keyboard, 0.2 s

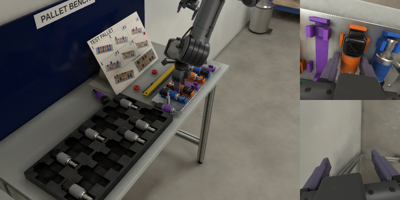R 231 799 1887, -17 90 39, 87 33 -37, 94. L 148 916 1242, 0 100 0, -54 0 -84, 48. Base. Camera 948, 0 63 78, 100 0 0

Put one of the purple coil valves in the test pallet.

L> r21 s1
